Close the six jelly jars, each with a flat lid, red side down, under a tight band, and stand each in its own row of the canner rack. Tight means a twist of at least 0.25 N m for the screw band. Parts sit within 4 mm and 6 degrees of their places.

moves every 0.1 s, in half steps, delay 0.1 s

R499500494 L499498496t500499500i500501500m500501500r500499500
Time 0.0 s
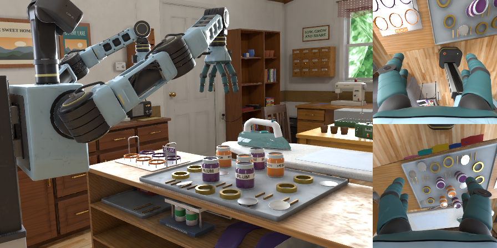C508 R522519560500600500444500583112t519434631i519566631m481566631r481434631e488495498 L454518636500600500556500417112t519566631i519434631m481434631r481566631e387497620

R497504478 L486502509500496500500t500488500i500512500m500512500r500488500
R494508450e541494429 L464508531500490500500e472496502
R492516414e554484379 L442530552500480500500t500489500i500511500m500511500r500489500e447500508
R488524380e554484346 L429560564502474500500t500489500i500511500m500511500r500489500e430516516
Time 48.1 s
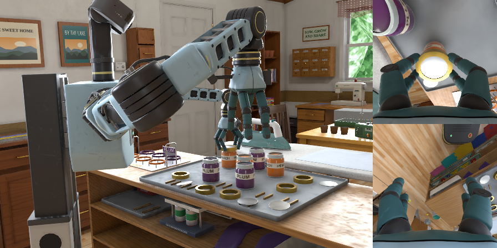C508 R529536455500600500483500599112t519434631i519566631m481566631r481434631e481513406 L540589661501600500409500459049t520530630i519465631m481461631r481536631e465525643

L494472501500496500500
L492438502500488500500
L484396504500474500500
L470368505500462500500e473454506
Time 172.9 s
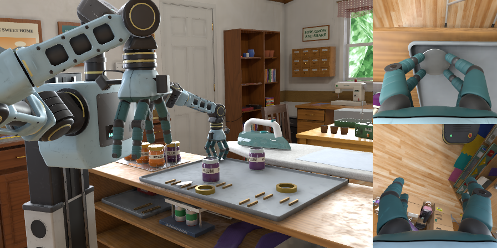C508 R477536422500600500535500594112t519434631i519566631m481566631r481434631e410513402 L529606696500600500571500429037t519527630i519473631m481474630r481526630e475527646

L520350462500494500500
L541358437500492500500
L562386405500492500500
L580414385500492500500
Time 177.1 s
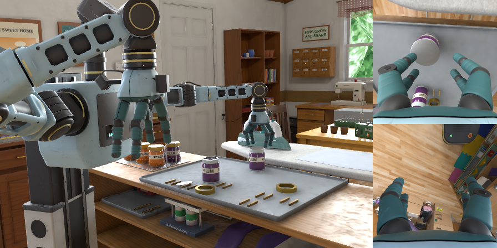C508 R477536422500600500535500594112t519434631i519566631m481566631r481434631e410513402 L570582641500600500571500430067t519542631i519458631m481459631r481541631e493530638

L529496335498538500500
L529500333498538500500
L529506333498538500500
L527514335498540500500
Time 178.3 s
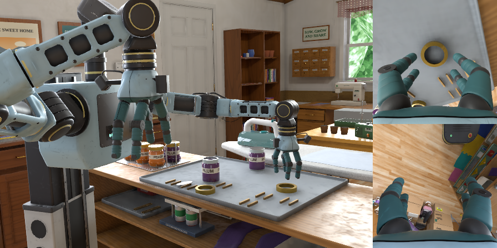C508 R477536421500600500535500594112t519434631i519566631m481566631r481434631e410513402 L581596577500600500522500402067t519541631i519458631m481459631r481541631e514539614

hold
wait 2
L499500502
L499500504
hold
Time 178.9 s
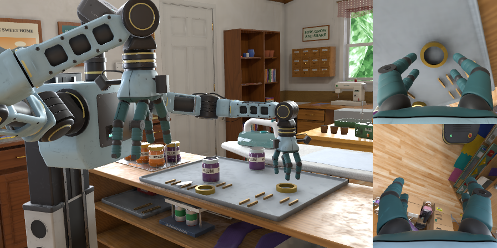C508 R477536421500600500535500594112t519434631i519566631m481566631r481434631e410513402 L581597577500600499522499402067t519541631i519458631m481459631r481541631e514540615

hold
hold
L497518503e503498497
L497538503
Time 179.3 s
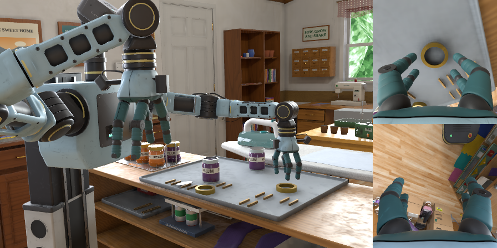C508 R477536421500600500535500594112t519434631i519566631m481566631r481434631e410513402 L582597577500600499522499402067t519541631i519458631m481459631r481541631e514540615

L497554503
L496556501500500500500
L498546500
L498530500
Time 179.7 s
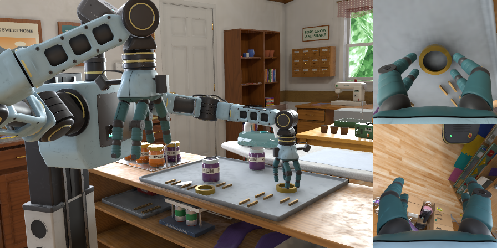C508 R477536421500600500535500594112t519434631i519566631m481566631r481434631e410513402 L581605578500600500522500402067t519541631i519458631m481459631r481541631e514541614

hold
L496504501
hold
hold
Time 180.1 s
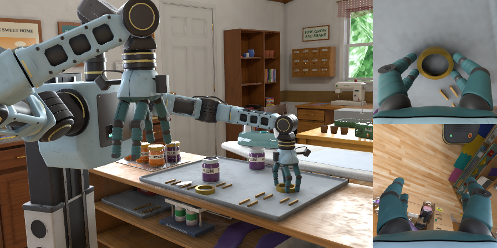C508 R477536421500600500535500594112t519434631i519566631m481566631r481434631e410513402 L581608578500600500522500402067t519541631i519458631m481459631r481541631e514542613

hold
Lt500495500i500505500m500505500r500495500
hold
Lm500505500
Lt499500500i500500499m500501500r500499500
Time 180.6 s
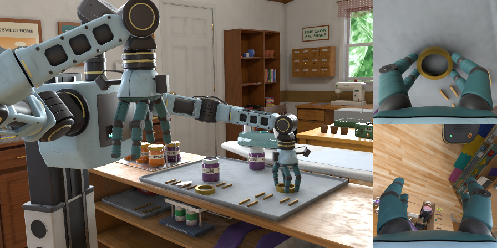C508 R477536421500600500535500594112t519434631i519566631m481566631r481434631e410513402 L581608578500600500522500402061t519538631i519461631m481461631r481539631e514542614

Lt500490499i500516498m500516498r500484498
Lt500478495i500533492m500533492r500467492
L498494500t500470491i500544485m500544484r500456484
L498472500500498500500
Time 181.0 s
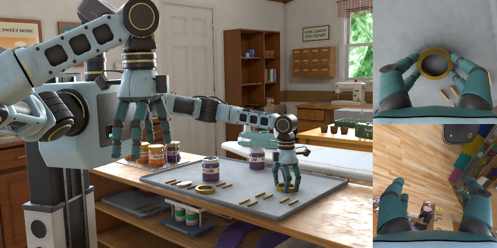C508 R477536421500600500535500594112t519434631i519566631m481566631r481434631e410513402 L581608578500600500522500402056t519535631i519464631m481464631r481536631e514542614

L498442500500494500500t499473492m500543484
L499398504500478500500t499474493r500459485
L496364511500464500500
L492350537500452500500
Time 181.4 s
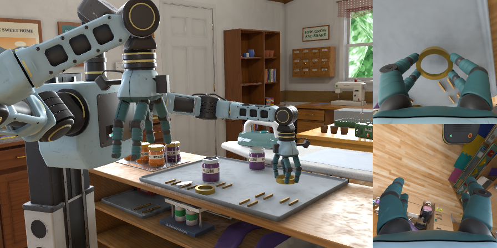C508 R477536421500600500535500594112t519434631i519566631m481566631r481434631e410513402 L581598578500600500528500404054t520534630i519464631m481464631r481535631e514540615

L485354567500446502500
L477380606500444502500
L472408634500444502500e460464557
L468442653500444502500e447470564
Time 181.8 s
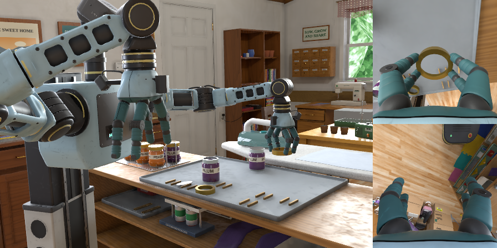C508 R477536421500600500535500594112t519434631i519566631m481566631r481434631e410513402 L579575589501600500555499416054t520534630i519464631m481464631r481535631e511533621

L466464664500444502500
L465482668500444502500
L466492670502444501500
L464496671502446501500
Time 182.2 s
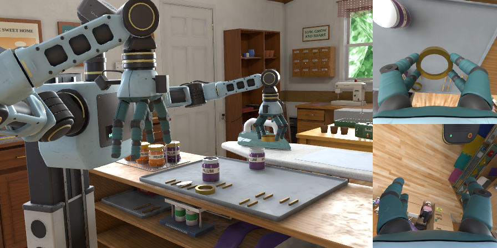C508 R477536421500600500535500594112t519434631i519566631m481566631r481434631e410513402 L575569616500600499578499438054t520534630i519464631m481464631r481535631e502529631

L465498666502446500500
L468498651502452500500
L472498626502458500500
L482500580
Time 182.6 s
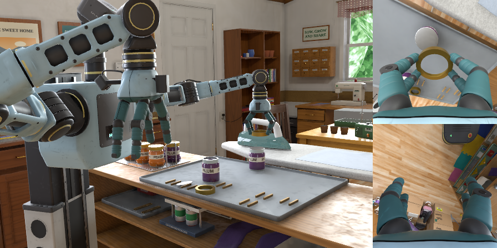C508 R477536421500600500535500594112t519434631i519566631m481566631r481434631e410513402 L570569643500600499593500464054t520534630i519464631m481464631r481535631e495528637

L489500540502486500500
hold
hold
hold
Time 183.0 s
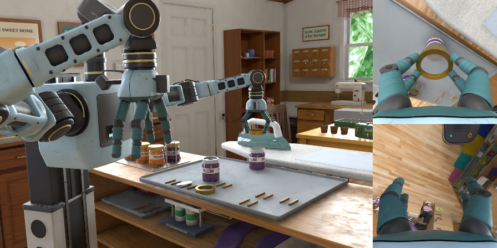C508 R477536421500600500535500594112t519434631i519566631m481566631r481434631e410513402 L568569650500600500596500472054t520534630i519464631m481464631r481535631e494527638

L498498500
hold
hold
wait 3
L497496497
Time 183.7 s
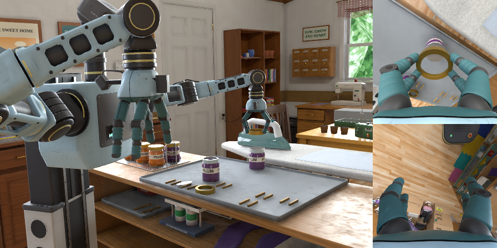C508 R477536421500600500535500594112t519434631i519566631m481566631r481434631e410513402 L568569651500600500596500472054t520534630i519464631m481464631r481535631e494527638

hold
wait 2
L498528499
L499560496
L499586496
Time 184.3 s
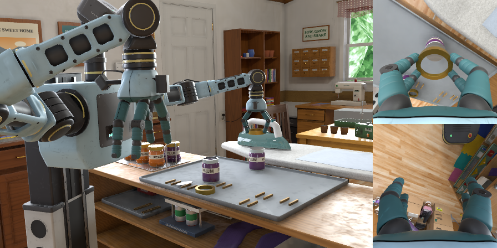C508 R477536421500600500535500594112t519434631i519566631m481566631r481434631e410513402 L568570650500600500596500472054t520534630i519464631m481464631r481535631e493527638

L500590498
L498572499
L496548501500502500500
L496522499500510500500
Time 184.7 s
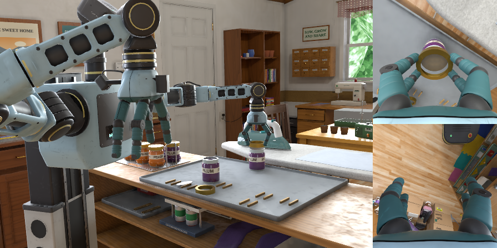C508 R477536421500600500535500594112t519434631i519566631m481566631r481434631e410513402 L568584650500600500596500472054t520534630i519464631m481464631r481535631e493530638

L496508501500522500500
L498502499500544500500
L498502499500566500500
L498502499500596500500
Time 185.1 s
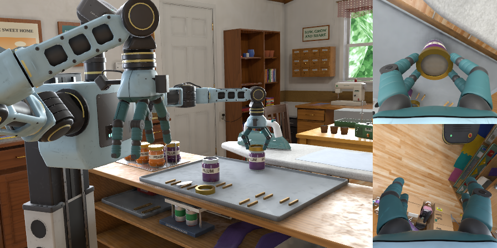C508 R477536421500600500535500594112t519434631i519566631m481566631r481434631e410513402 L568587650500600500593500462054t520534630i519464631m481464631r481535631e493530638

L498504499500620500500
L498504499500636500500
L498504499500644500500
L498504500500646500500i501543484m501543484r501460485
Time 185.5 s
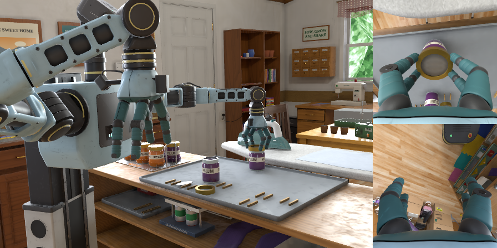C508 R477536421500600500535500594112t519434631i519566631m481566631r481434631e410513402 L568587650500600500554500416054t520534630i519464631m481464631r481535631e493530638

L498504500500646500500
L498504500500644500500
L498504500500644500500e500496502
L500504500500644500500
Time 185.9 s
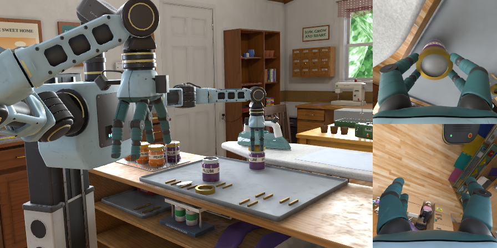C508 R477536421500600500535500594112t519434631i519566631m481566631r481434631e410513402 L568587650499600500475500403054t520534630i519464631m481464631r481535631e493530638

L500504500500646500500
L500504500500646500500
L500504498498646500500
L500504498498644500500
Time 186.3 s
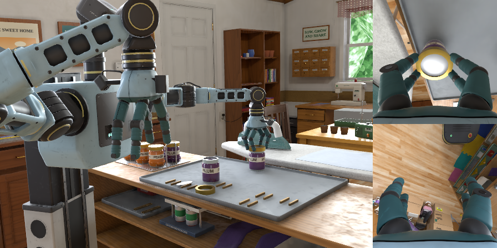C508 R476536421500600500535500594112t519434631i519566631m481566631r481434631e410513402 L568587650500600501412500452054t520534630i519464631m481464631r481535631e493530638

L500504498498644500500
L500504498500644500500i501543484m501542484r501459485
L500504498500646500500i501543484m501542484r501459485
L500504498500646500500i501543484m501542484r501459485
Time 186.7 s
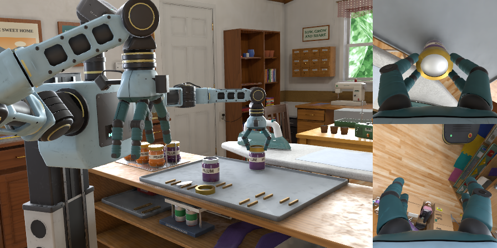C508 R477536421500600500535500594112t519434631i519566631m481566631r481434631e410513402 L568587650500600500405500531054t520534630i519464631m481464631r481535631e493530638

L498504499498646500500i501543485m501542484r501459485
L498504499498644500500i501543485m501542484r501459485
L498504499500644500500t499474494i501543484m501542484r501459485
L498504499500644500500i501543484m501542484r501459485
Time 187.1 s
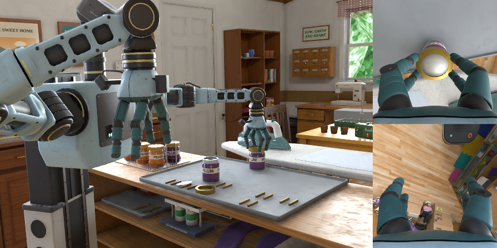C508 R477536421500600500535500594112t519434631i519566631m481566631r481434631e410513402 L568587650500600500458500591054t520534630i519464631m481464631r481535631e493530638

L498504499500646500500i501543484m501542484r501459485
L498504500500646502500i501542484m501542484r501459485e504496499
L498504500500642502500i501542484m501542484r501459485
L498504500500630500500i501542484m501542484r501459485
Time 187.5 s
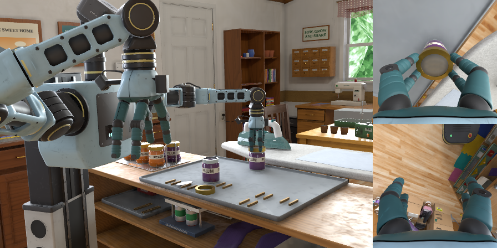C508 R477536421500600500535500594112t519434631i519566631m481566631r481434631e410513402 L568588650500600500538500592054t520534630i519464631m481464631r481535631e493530638

L498504499500610500500i501542484m501542484r501459485
L498504500500574500500i501542484m501542484r501459485
Li501542485m501542484r502459485
Li502542485m502542484r502459485
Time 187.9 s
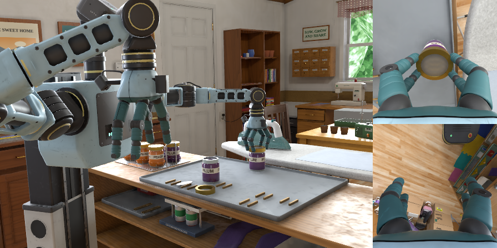C508 R477536421500600500535500594112t519434631i519566631m481566631r481434631e410513402 L568588650500600500587500550054t520535630i519464631m481464631r481535631e493530638

Li502542485m502542484r502459485
Li502542484m502542484r502459485
Li502542485m502542484r502459485
L498502499t499487498i501523495m501523495r501478495
L498498499t500501500i500500501m500501500r500499500
Lt500502500i500498500m500498500r500502500
L498498499500502500500t500503500i500496500m500496500r500503500
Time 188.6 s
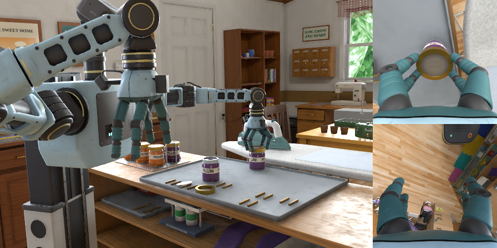C508 R477536421500600500535500594112t519434631i519566631m481566631r481434631e410513402 L568588650500600500589500545056t520536631i519463631m481464631r481536631e493530638

L498498499500498500500t500506500i500494500m500494500r500506500
L498498499500490500500t499507500i500494500m500494500r500506500
L498498500500470500500i500496500m500496500
L498498500500448500500t499501500i500499500m500499500r500502500
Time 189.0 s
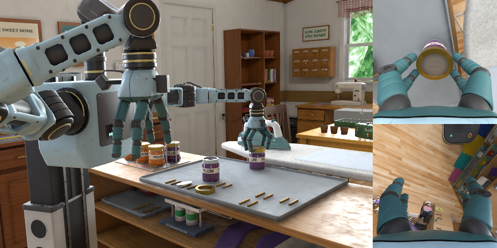C508 R477536421500600500535500594112t519434631i519566631m481566631r481434631e410513402 L568588650500600500589500546067t520542631i519458631m481458631r481541631e493530638

L498498499500420500500i500501500
L498498499500394500500r500499500
L498498499500374500500
L498498500500364500500
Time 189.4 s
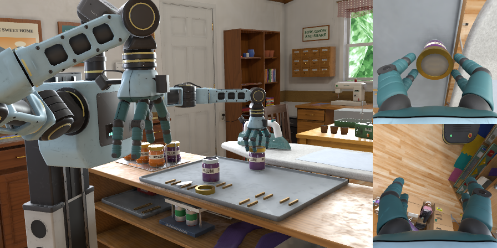C508 R477536421500600500535500594112t519434631i519566631m481566631r481434631e410513402 L568588650500600500564500577070t519543631i519457631m481457631r481543631e493530638

L498498500500360500500
L498498499500360500500
L496498499500360500500
L496498499500360500500
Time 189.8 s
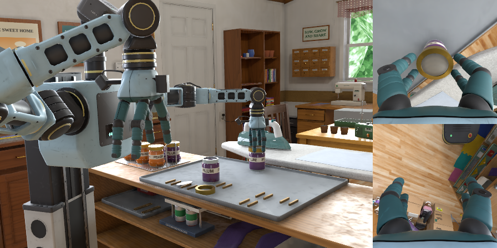C508 R477536421500600500535500594112t519434631i519566631m481566631r481434631e410513402 L569588650500600500491500600069t519543631i519457631m481457631r481543631e493530638

L498498500500360500500
L498498500500358500500
L498500499500358500500
L498500499500360500500
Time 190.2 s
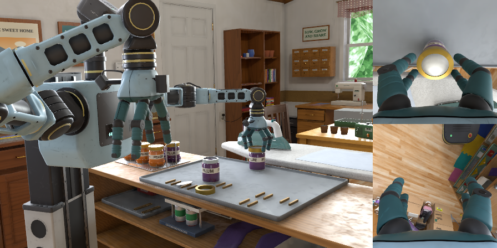C508 R477536421500600500535500594112t519434631i519566631m481566631r481434631e410513402 L568588650500600500422500563069t519543631i519457631m481457631r481542631e493530638

L498498499500360500500
L498498499500360500500
L498498499500366500500e499496502
L498498499500380500500
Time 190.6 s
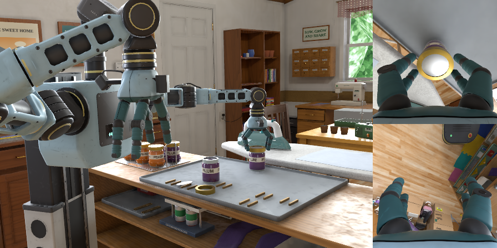C508 R477536421500600500535500594112t519434631i519566631m481566631r481434631e410513402 L568588650499600500401499487069t519543631i519457631m481457631r481542631e493531638

L498498500500410498500
L496498501500446500500
hold
hold
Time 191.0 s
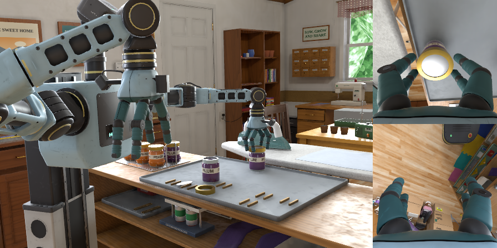C508 R477536421500600500535500594112t519434631i519566631m481566631r481434631e410513402 L568588650500600500424500435069t519543631i519457631m481457631r481542631e493530638

L498498499
hold
Lt500494500i500505500m500506500r500495500
L498496499
Lt500494500i500505500r500495500
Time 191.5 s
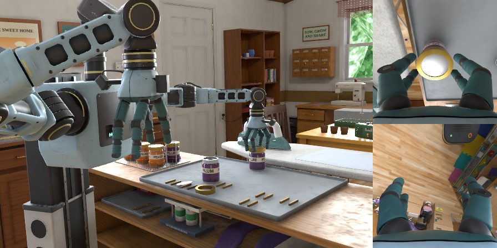C508 R477536421500600500535500594112t519434631i519566631m481566631r481434631e410513402 L568588650499600500426499433068t519542631i519458631m481457631r481542631e493530638

Lt500494500i500505500m500505500r500495500
L498496500t500500501i500505500m500501500r500495500
Lt500499500i500501500r500499500
Lt500489499i500517498m500518498r500483498
L498500499t500476495i500532492m500534492r500467492
L498502499501504498500t500469491i500543484m500544484r500456484
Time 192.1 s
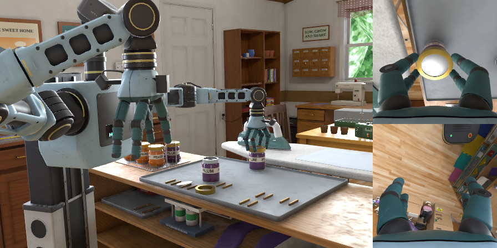C508 R477536421500600500535500594112t519434631i519566631m481566631r481434631e410513402 L568587650499600500426499433058t519537631i519463631m481462631r481537631e493530638

L498506499501528498500
L498512500500556500500i500542484
L498518500500586500500t499472492m500543484
L500522500500606502500
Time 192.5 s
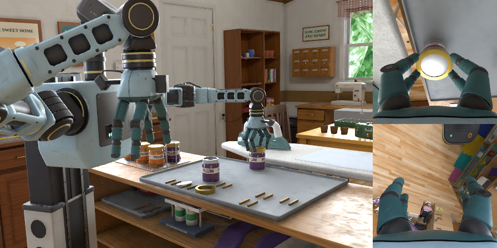C508 R476536421500600500535500594112t519434631i519566631m481566631r481434631e410513402 L568588650500600500418500443054t519535630i519464631m481463631r481535631e493530638

L500522500500618500500
L500522500500622502500
L500522500500624502500
L500522500500624502500
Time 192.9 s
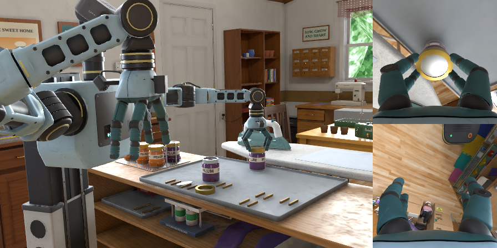C508 R476536421500600500535500594112t519434631i519566631m481566631r481434631e410513402 L568588649501600501400501501054t519534630i519464631m481463631r481535631e493530638

L500522500500624502500
L500520500500624502500
L500520500500624502500
L500522500500624502500
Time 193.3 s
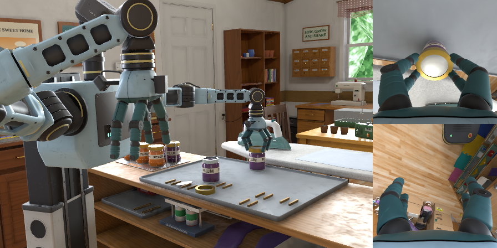C508 R476536421500600500535500594112t519434631i519566631m481566631r481434631e410513402 L568588650501600501424500565054t519534630i519464631m481463631r481535631e492530638

L500520500500616502500
L500520500500608502500
L500520500500600502500
Re500500502 L500520498500594502500e502496500
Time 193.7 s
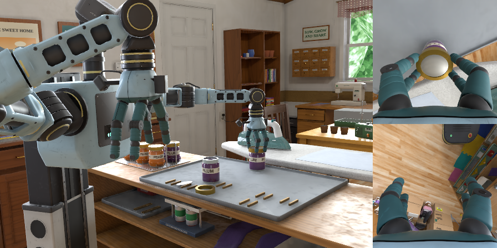C508 R476536421500600500535500594112t519434631i519566631m481566631r481434631e410513402 L568588650501600500481500598054t519535630i519465631m481464631r481535631e492531638

L500520498500590502500
L500520498502588501500
L500520500502588501500
L499520502502590501500
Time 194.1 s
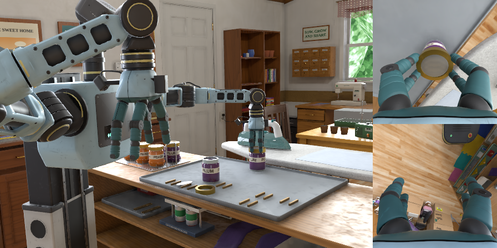C508 R476536421500600500535500594112t519434631i519566631m481566631r481434631e410513402 L568589649501600500532500595054t519535630i519465631m481464631r481535631e493530638

L497520507500590502500
L496520511502588501500
L499520513502572500500
L500520510502554500500
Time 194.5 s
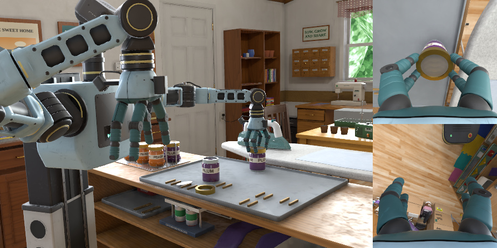C508 R476536420500600500535500594112t519434631i519566631m481566631r481434631e410513402 L568589648500600500574500568054t519535630i519464631m481463631r481535631e493530638

L504520507502540500500
L503520505502534500500
L503504503500496500500
hold
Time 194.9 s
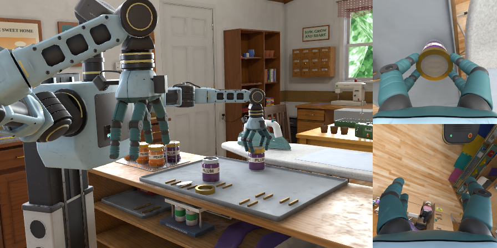C508 R476536421500600500535500594112t519434631i519566631m481566631r481434631e410513402 L568589649501600500589499546054t519535630i519464631m481464631r481535631e493530638

hold
L501506504500496500500
hold
Lt500478495i500535490m500535490r500466490
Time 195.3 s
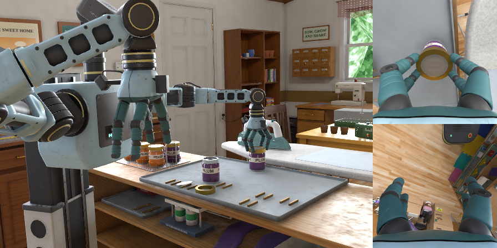C508 R477536421500600500535500594112t519434631i519566631m481566631r481434631e410513402 L568588649500600500586500552054t519535630i519464631m481463631r481535631e493530638

L499502504t500491499i500514498m500514498r500486498
L499498504t500501500i500499500m500499500r500501500
Lt500503500i500497500m500497500r500503500
L499500502500498500500t500505500i500496500m500496500r500505500
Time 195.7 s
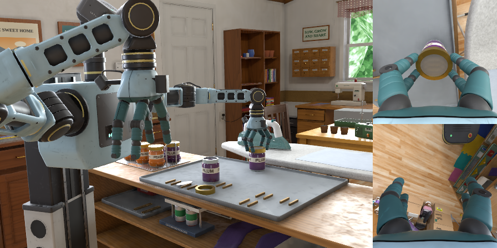C508 R477536421500600500535500594112t519434631i519566631m481566631r481434631e410513402 L568588649500600499586500551058t519536630i519462631m481461631r481536631e493530638

L496514501500474500500t499506500i500496500m500496500r500506500
L496530501500446500500t499504501
L498544500500424500500i500499500r500503500
L500546500502418500500m500501500r500501500
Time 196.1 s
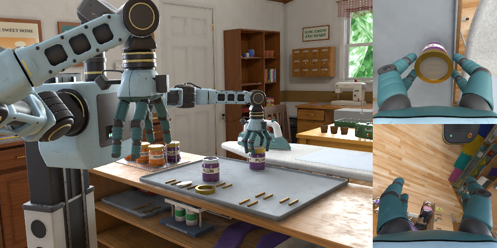C508 R477536421500600500535500594112t519434631i519566631m481566631r481434631e410513402 L568591650500600499576500566067t519542630i519458631m481457631r481541631e493530638

L498534499502438500500
L498518499500464500500
hold
L498500499
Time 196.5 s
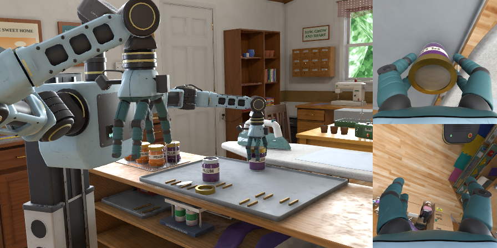C508 R477536421500600500535500594112t519434631i519566631m481566631r481434631e410513402 L568597650500600500550500587067t518542631i519458631m481458631r481542631e493532638

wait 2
Lt500495500i500505500m500506500r500494500
hold
Lt500495500i500505500
Lt500495500i500505500m500501500r500495500
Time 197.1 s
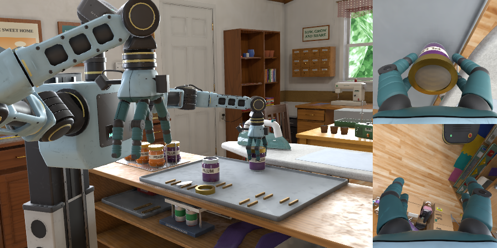C508 R477536421500600500535500594112t519434631i519566631m481566631r481434631e410513402 L568597649500600500549500587061t518538631i519461631m481461631r481539631e493532638

Lt500495500i500501500r500495500
Lt500495500r500495500
Lt500499500r500495500
Lt500492498i500515498m500515498r500487498
Lt500481495i500532492m500532493r500472492
